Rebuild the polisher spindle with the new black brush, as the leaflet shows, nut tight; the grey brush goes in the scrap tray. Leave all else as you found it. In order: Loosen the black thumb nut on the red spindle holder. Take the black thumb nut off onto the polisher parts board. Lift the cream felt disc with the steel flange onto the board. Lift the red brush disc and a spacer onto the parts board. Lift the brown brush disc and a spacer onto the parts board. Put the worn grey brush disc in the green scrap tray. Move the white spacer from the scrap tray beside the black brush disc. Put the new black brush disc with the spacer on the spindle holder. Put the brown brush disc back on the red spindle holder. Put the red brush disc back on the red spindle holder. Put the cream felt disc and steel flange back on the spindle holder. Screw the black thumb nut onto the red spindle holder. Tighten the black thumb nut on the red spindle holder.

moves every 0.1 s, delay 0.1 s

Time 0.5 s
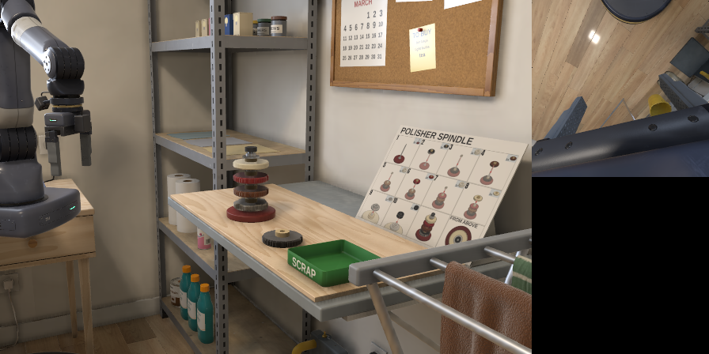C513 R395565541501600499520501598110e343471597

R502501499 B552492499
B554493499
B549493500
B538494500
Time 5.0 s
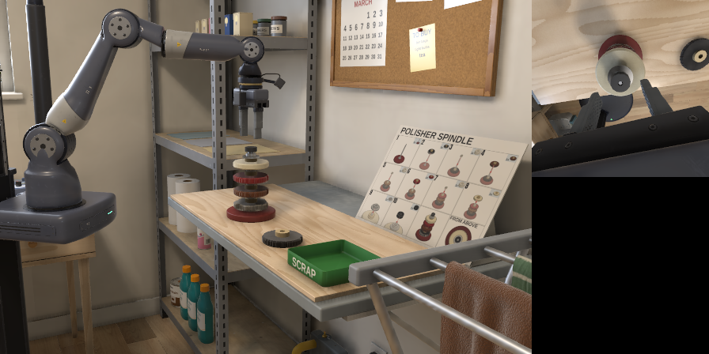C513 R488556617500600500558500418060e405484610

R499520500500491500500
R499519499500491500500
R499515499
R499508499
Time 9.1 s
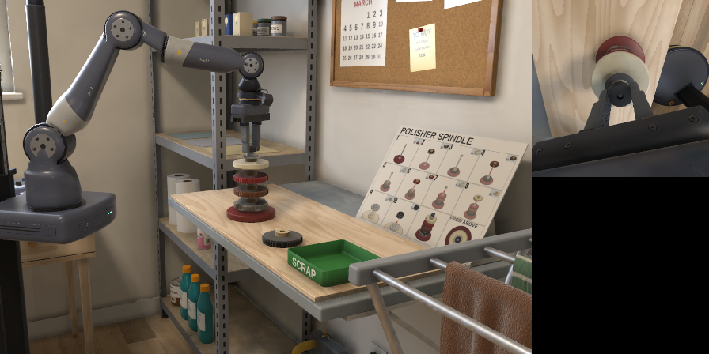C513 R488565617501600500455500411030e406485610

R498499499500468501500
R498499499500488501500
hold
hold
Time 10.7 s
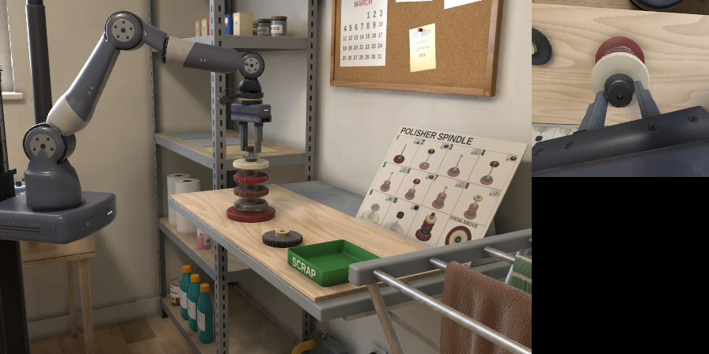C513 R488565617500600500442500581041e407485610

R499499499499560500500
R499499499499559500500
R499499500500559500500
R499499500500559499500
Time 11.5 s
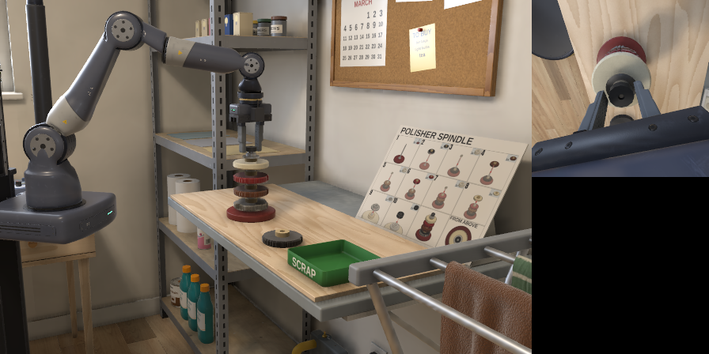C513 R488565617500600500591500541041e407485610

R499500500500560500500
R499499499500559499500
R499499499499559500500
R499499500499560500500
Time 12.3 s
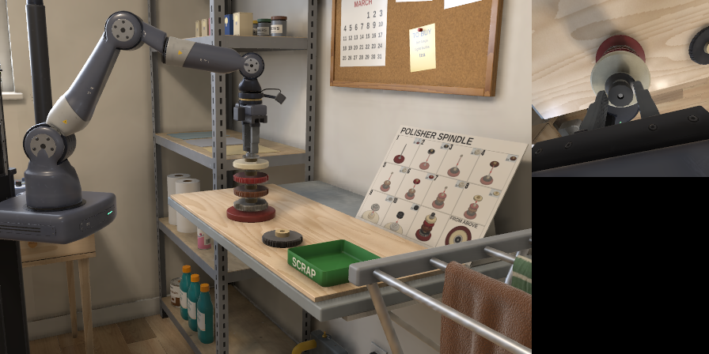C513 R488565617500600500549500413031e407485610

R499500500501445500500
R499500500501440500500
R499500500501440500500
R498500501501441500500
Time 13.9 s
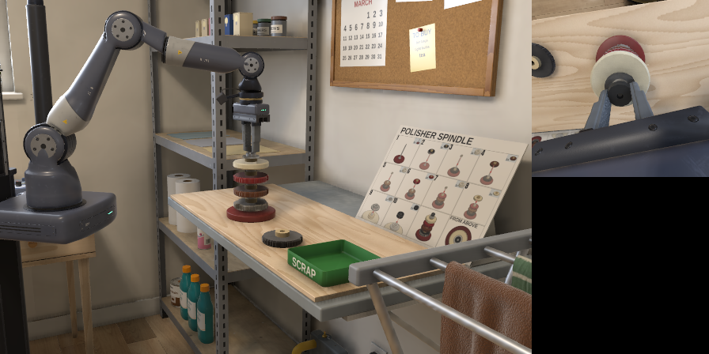C513 R488565617501600500423501563030e406485610

R497499499500441501500
R497500498500440501500
R497500498500441501500
R498500498500441501500
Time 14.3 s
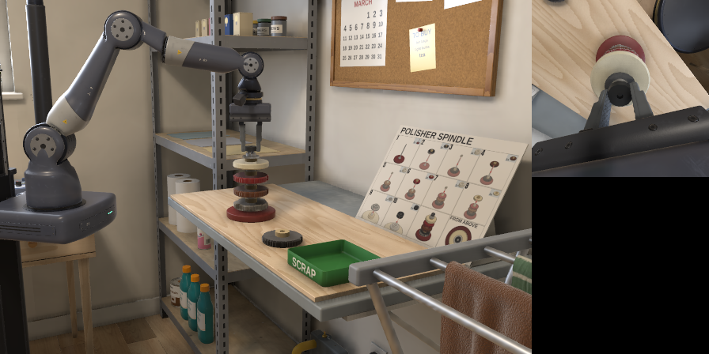C513 R488565617501600500402501480030e406485610

R498500498500441501500
R498500498500441501500
R499500498500441501500
R499500498500445501500
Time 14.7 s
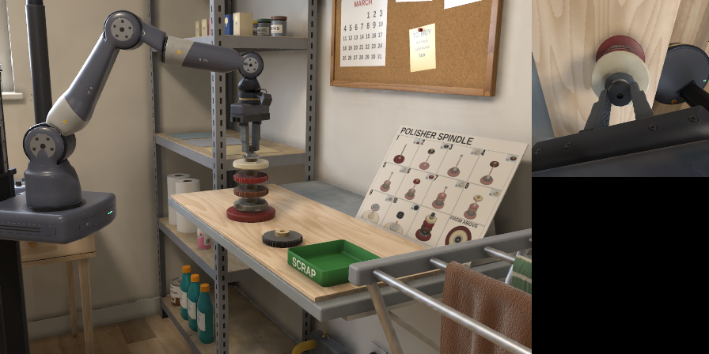C513 R488565617501600500453501412030e406485610

R499500499500465501500
hold
R499500499500498501500
hold
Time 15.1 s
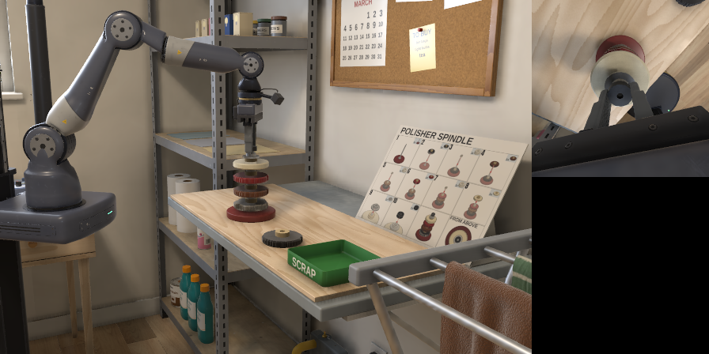C513 R488565617500600500482500402030e406485610

hold
R499500499499524500511
R499500499499549500500
R499499499500559501500
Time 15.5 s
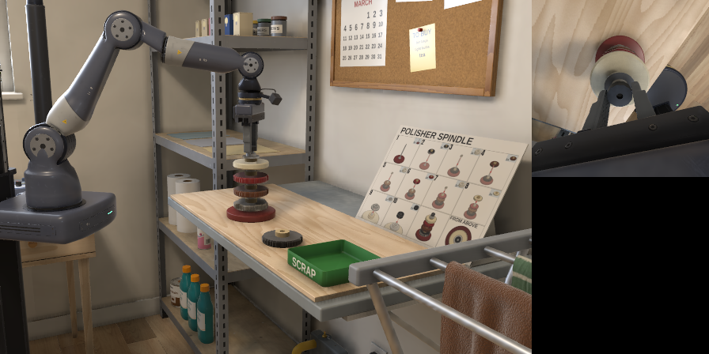C513 R488565617501600500450500414041e406485610

R499499500500559501500
R499499500499559500500
R499499500499560500500
R499499499500560500500
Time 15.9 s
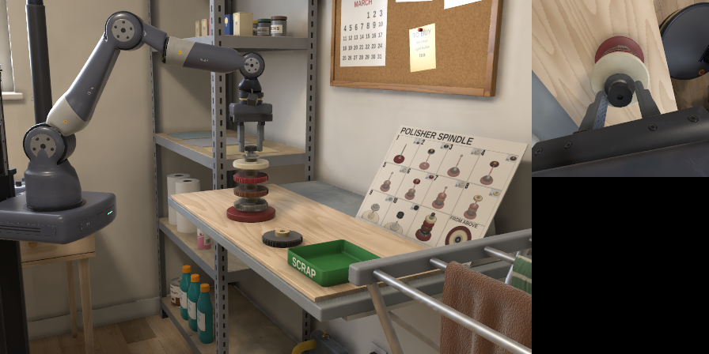C513 R488565617500600500404500474041e407485610

R499499499500559500500
R498499499499559500500
R498499500499560500500
R499499500500560500500
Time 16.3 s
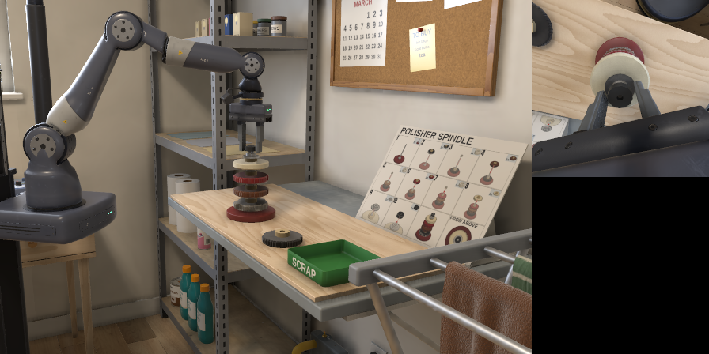C513 R488565617500600500426500567041e407485610

R499499499500559499500
R499499499499559500500
R499499499499559500500
R499500500500560500500
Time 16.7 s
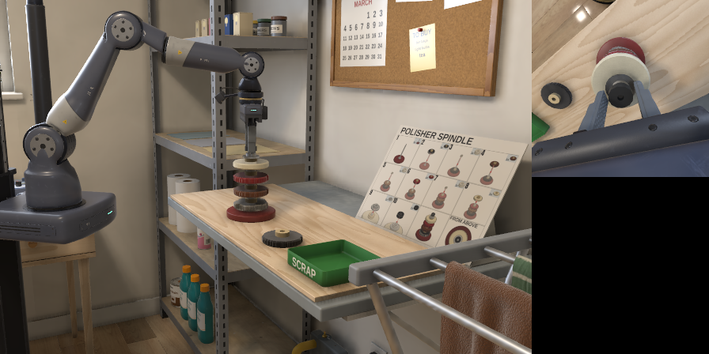C513 R488565617500600499504501600041e407485610

R499499499500560499500
R499499499500559500500
R499499500500559500500
R499499500499559500500
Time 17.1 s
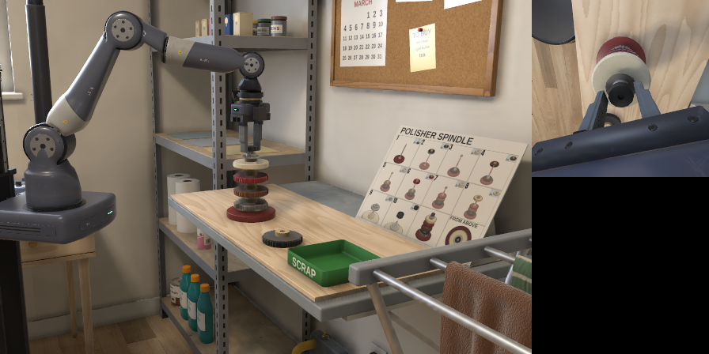C513 R488565617500600500581500559041e407485610

R498499499499559500500
R499500499500559500500
R499499499500560499500
R499499500499559500500
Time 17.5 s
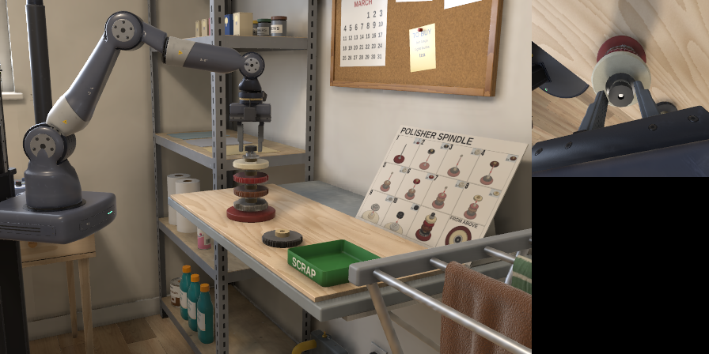C513 R488565617500600500597500475041e406485610

R499499500499559500500
R499500499500559500500
R498499499500551499479
R499499499500510500500
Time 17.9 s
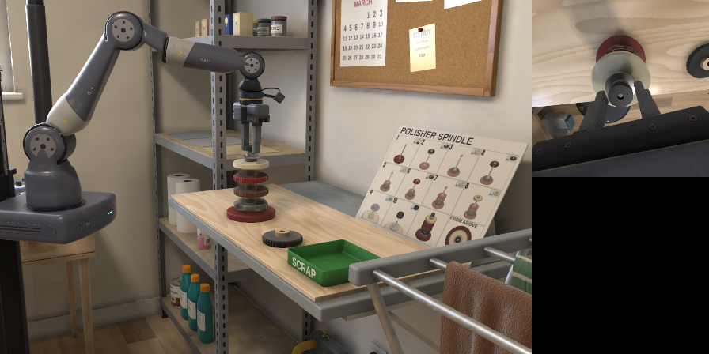C513 R488565617500600500547500411037e406485609

R499499500500466500500
R499499500500445500500
R499499500501441500500
R499499500501440500500
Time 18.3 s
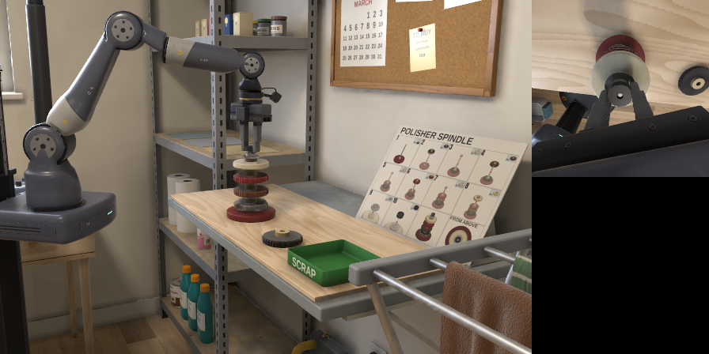C513 R488565616500600500591500458030e407485610

R498499500501440500500
R498499500501441500500
R498499500501440500500
R498499500501441501500
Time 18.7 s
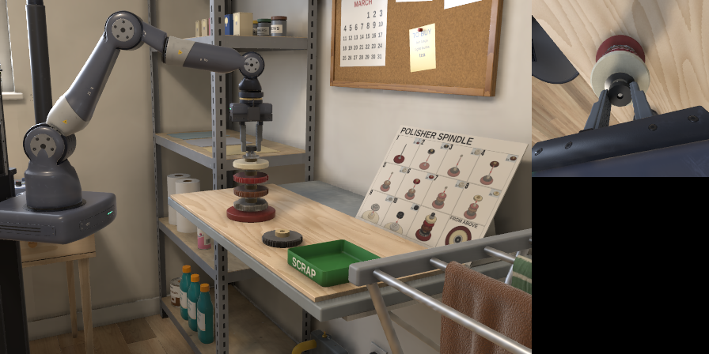C513 R488565616501600499590500544030e406485610

R497499500501441501500
R497499500501440501500
R497499500501441501500
R497499500501440501500
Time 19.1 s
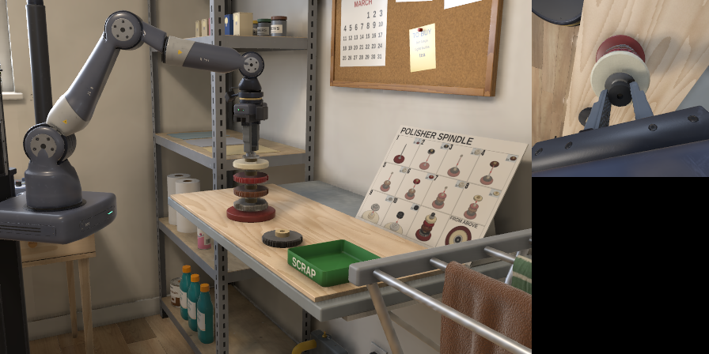C513 R488565617501600499522500597030e406485610

R497499500501441502500
R497499499501441502500
R497499499500441501500
R497499499500441501500
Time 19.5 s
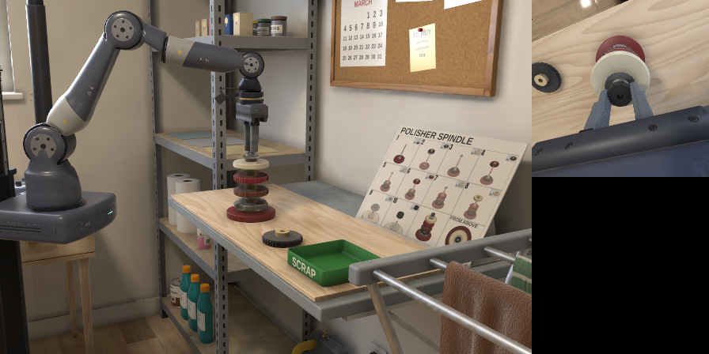C513 R488565617501600500439501579030e406485610

R497499499500441501500
R497499499500440501500
R497499499500440501500
R498499498500441501500
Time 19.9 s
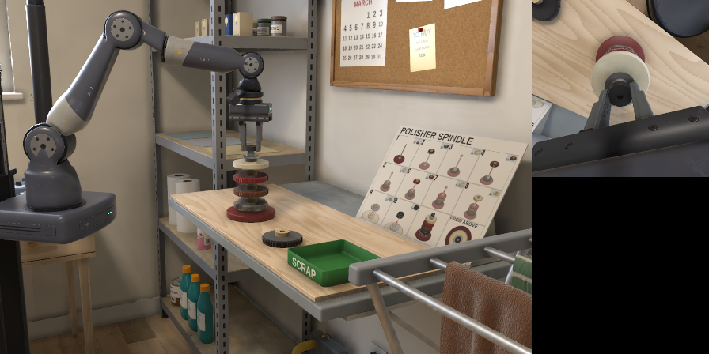C513 R488565617501600500400501502030e406485610

R498499498500441501500
R498499498500441501500
R498499498500440501500
R498499499500440501500
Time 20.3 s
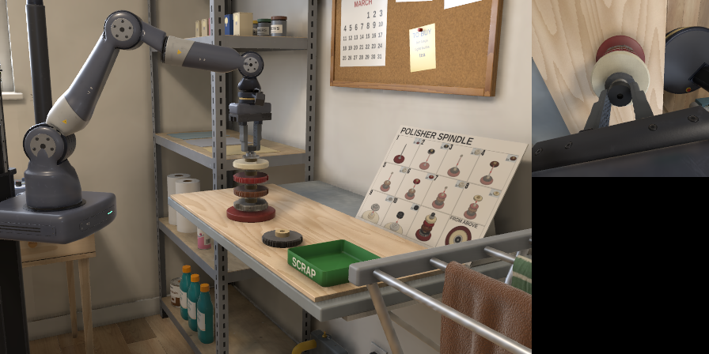C513 R488565617501600500435501424030e406485610

R499499499500444501500
R499499499500466501500
R499499499500487501500
hold
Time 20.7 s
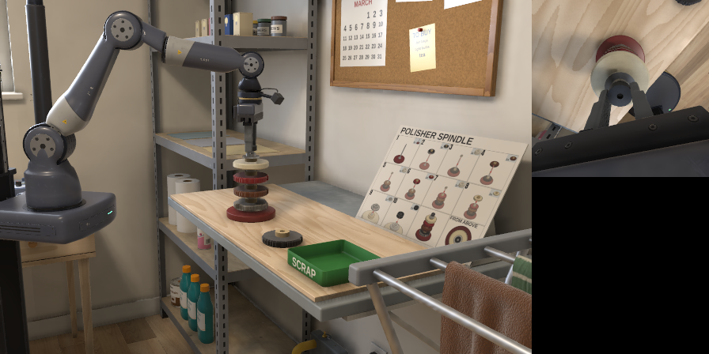C513 R488565617500600500483500402030e406485609

hold
R499499499499525500511
R499499499499550500500
R499499499500559501500
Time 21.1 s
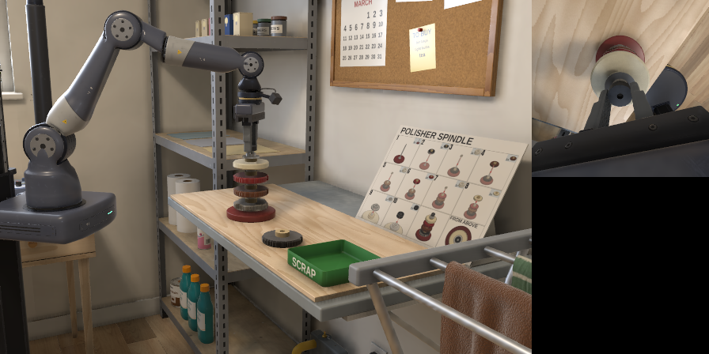C513 R488565617501600500450500414039e406485610

R499500499500559501500
R499500499499559500500
R498499500499560500500
R498499500500560500500
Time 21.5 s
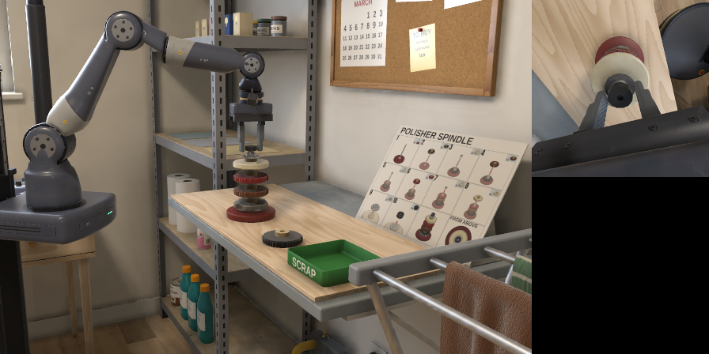C513 R488565617500600500401500484041e406485610

R499499500500559500500
R499499499499559500500
R499499499499560500500
R499499500500560500500
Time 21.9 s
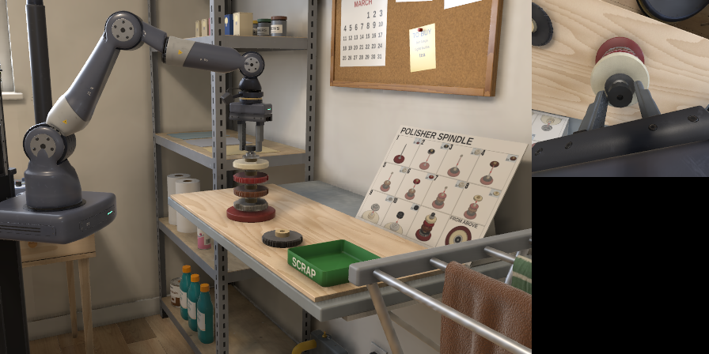C513 R488565617500600500425500567041e406485610

R499499500500559500500
R499499499500559500500
R499499499499560500500
R499499499499559500500
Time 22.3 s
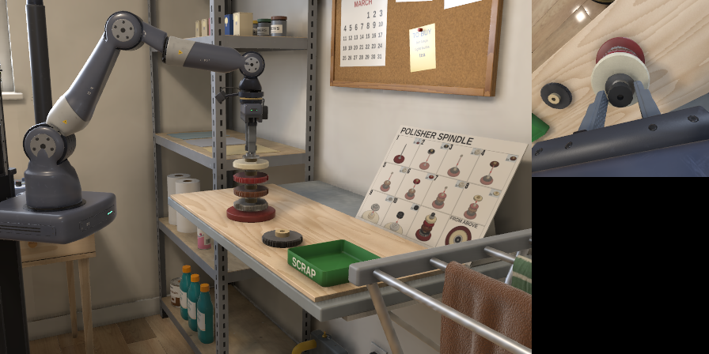C513 R488565617500600500505500600041e407485610

R499500500500559500500
R499500500500559499500
R498499499499559500500
R498498499499560500500
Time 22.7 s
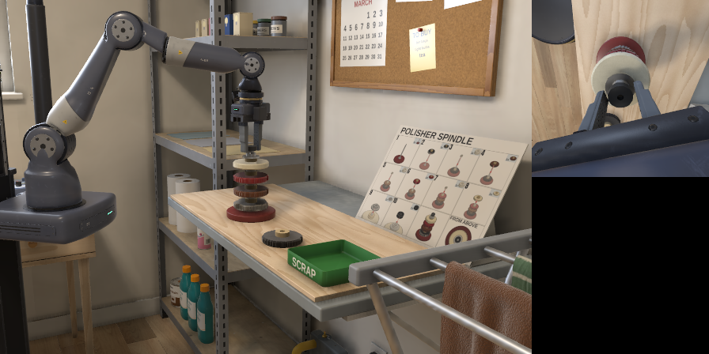C513 R488565617500600500573500568041e407485610

R499499499500559500500
R499499500500559499500
R499499499499560500500
R499499500499559500500
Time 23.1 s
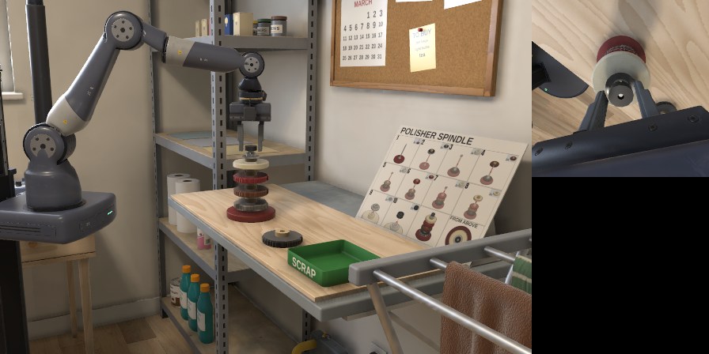C513 R488565617500600500597500475041e406485610

R499500500500559500500
R499499499500559499500
R499499499499551500479
R499499499500511500500
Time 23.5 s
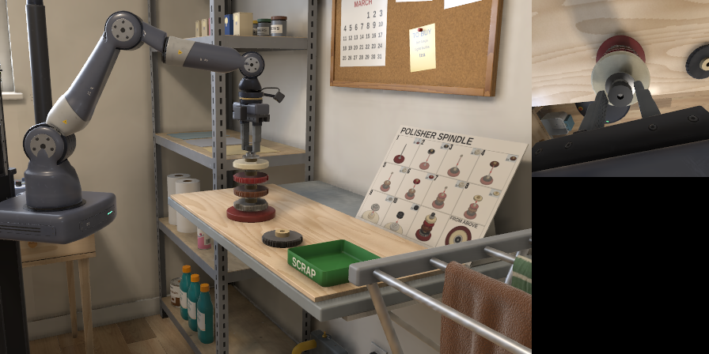C513 R488565617500600500546500411039e407485610

R499500500500466500500
R498499500500445500500
R498499500501441500500
R498499500501440500500
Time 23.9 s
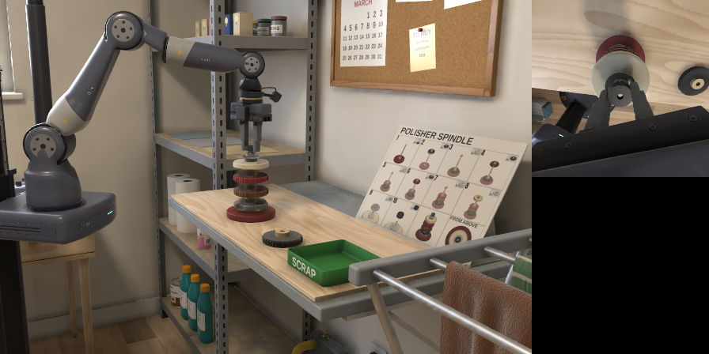C513 R488565617500600500591500459030e406485610

R498499500501441500500
R498499500501441500500
R498499500501440500500
R498499500501440501500
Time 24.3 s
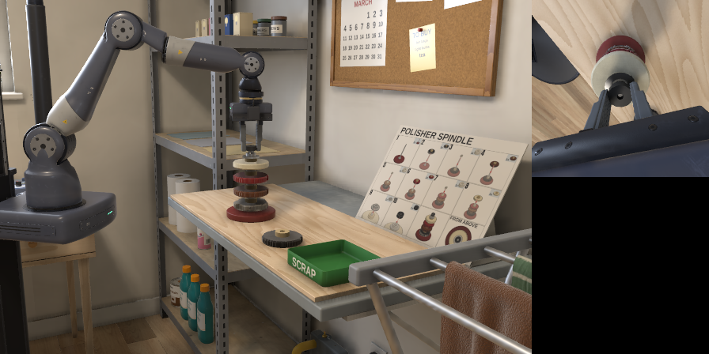C513 R488565617500600499590500544030e406485610

R498499500501440501500
R498499500501440501500
R498499500501441501500
R498499500501441501500
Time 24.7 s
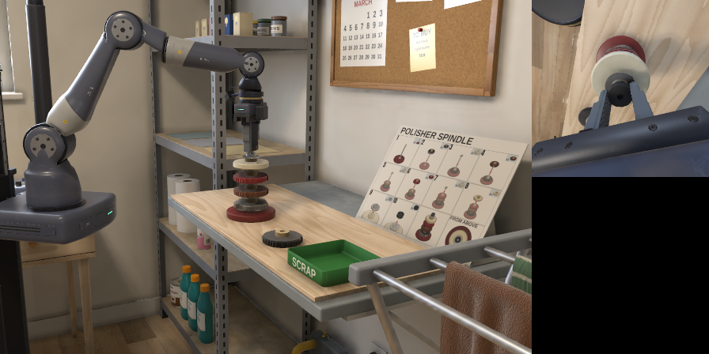C513 R488565617501600499522501598030e406485610

R498499500501441501500
R498499499501441501500
R498499499501441501500
R498499499501441501500
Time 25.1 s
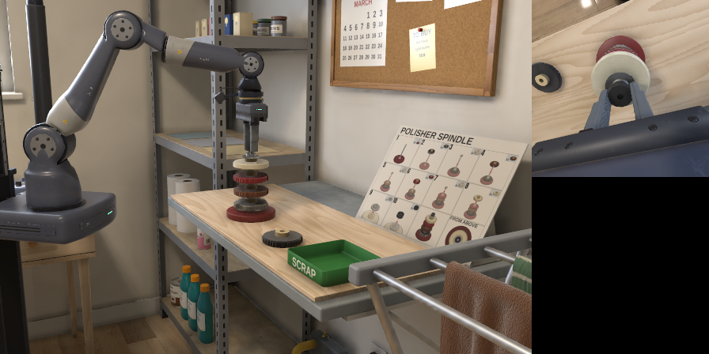C513 R488565617501600500439501579030e406485610

R498499499501440501500
R498499499500441502500
R498499499500441501500
R498499499500440501500
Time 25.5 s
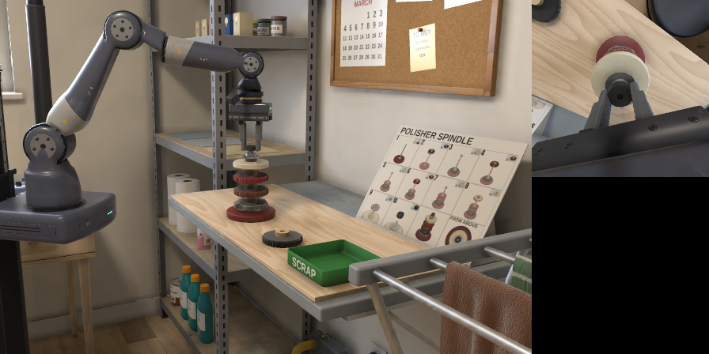C513 R488565617501600500400501502030e406485610

R498499499500440501500
R498499499500440501500
R498499499500441501500
R498499499500441501500
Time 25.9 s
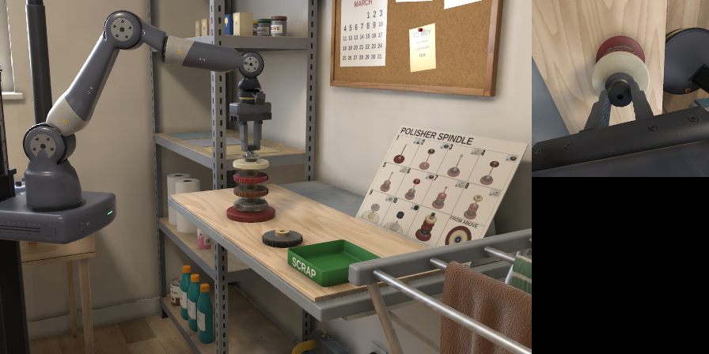C513 R488565617501600500427501432030e406485610

R498499499500444501500
R498499499500465501500
hold
R498499499500498501500
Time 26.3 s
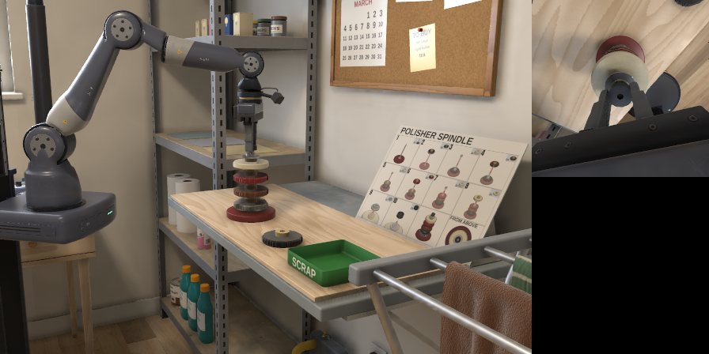C513 R488565617501600500482500402030e406485610

hold
hold
R498499499500525501511
R498499499500549501500
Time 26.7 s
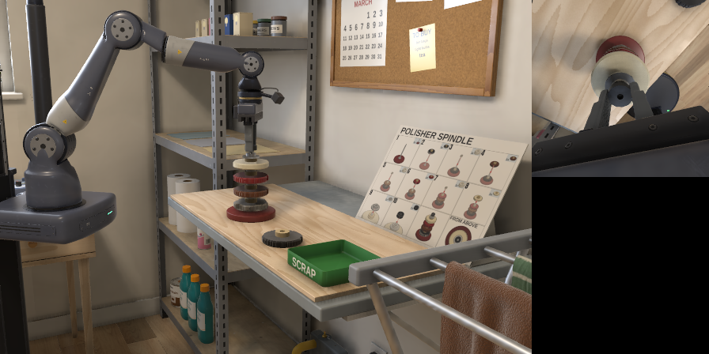C513 R488565617501600500478500402031e406485610

R499499499499558500500
R499499500499560500500
R499499500500560500500
R499499500500560500500
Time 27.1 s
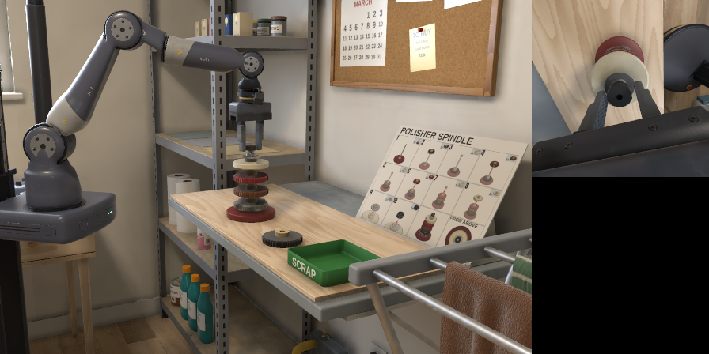C513 R488565617500600500407500464041e406485610

R499500499500559500500
R499500500499560500500
R499499499499560500500
R499499500500559500500
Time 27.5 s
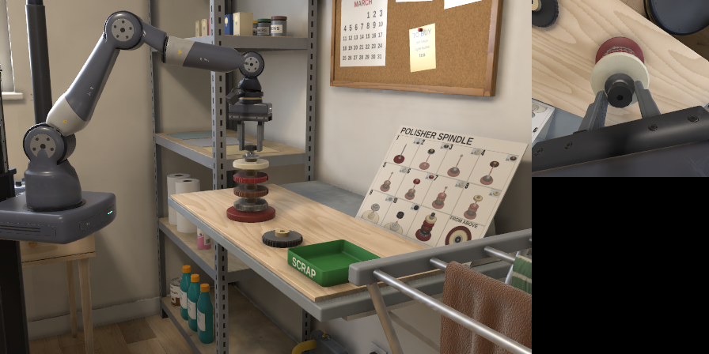C513 R488565617500600499413500550041e406485610

R499499499500559500500
R499499499500560500500
R499499499500560500500
R499499499499559500500
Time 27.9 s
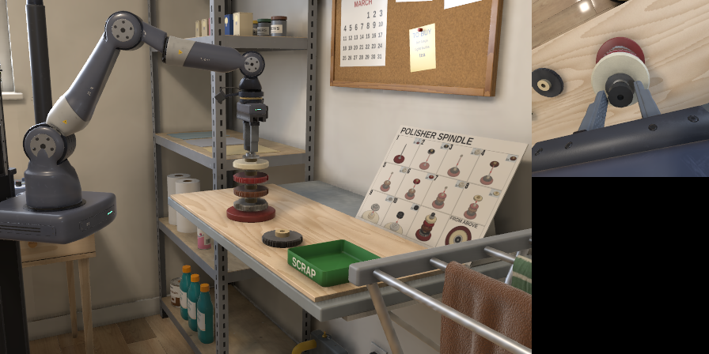C513 R488565617500600500483500599041e407485610

R499499500499560500500
R498499500500560499500
R498499499500559499500
R499499499500559500500
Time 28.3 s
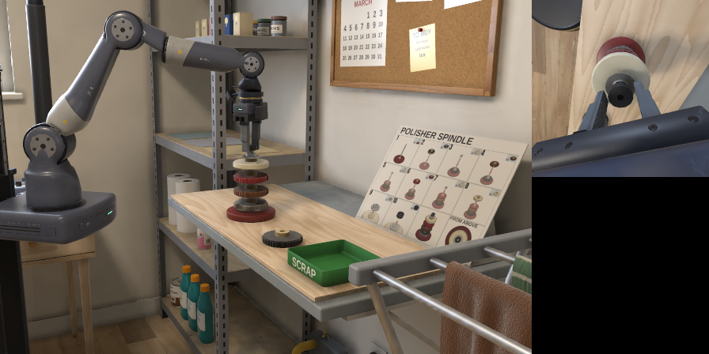C513 R488565617500600500557500582041e406485610

R499500500500560500500
R499500500500551500479
R499499499500510500500
R499499499500466500500
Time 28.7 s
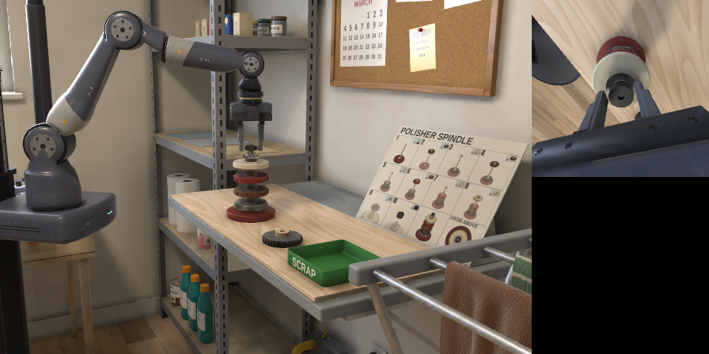C513 R488565617500600500597500526034e406485610

R498499499500445500500
R498499500500440500500
R498499500500440500500
R498499499501441500500
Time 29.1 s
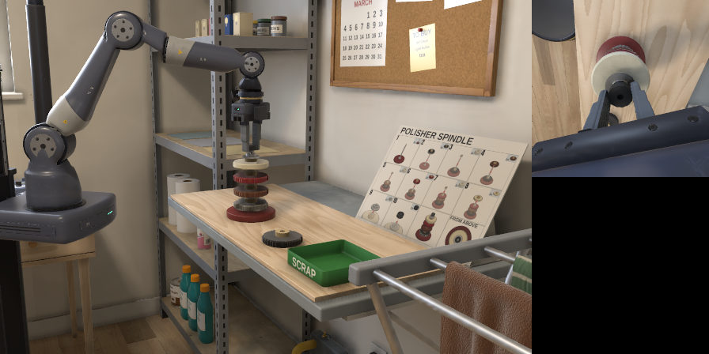C513 R488565617500600500554500584033e406485610

R498499499501440500500
R498499499501440500500
R498499499501440500500
R498499499501441501500
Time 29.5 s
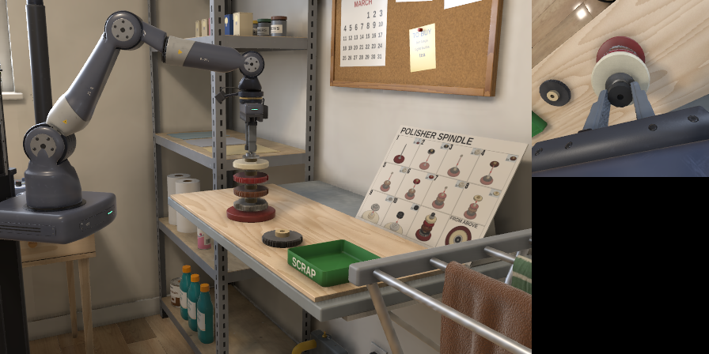C513 R488565617501600500458501591033e406485610

R498499499501441501500
R498499499501441501500
R498499499501440500500
R498499499501440501500
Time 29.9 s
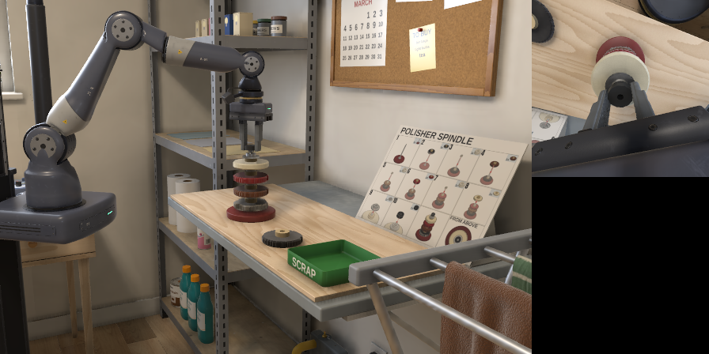C513 R488565617501600500403501525033e406485610

R498498499501441501500
R498498499501441501500
R498497499500440501500
R498497499500440500500
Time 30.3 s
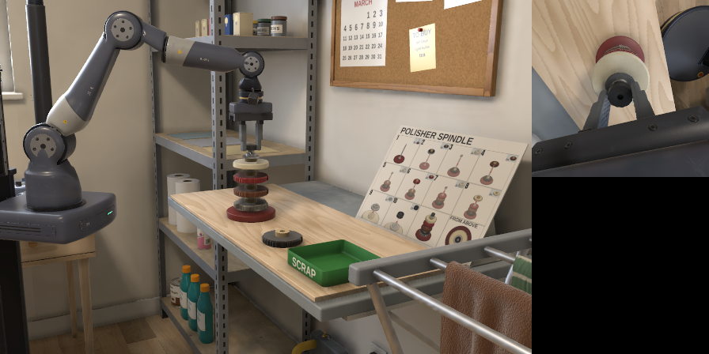C513 R488565617500600500420500440032e406485610

R498496499500441500500
R498497499500445500500
R499499500500464501500
R499499500
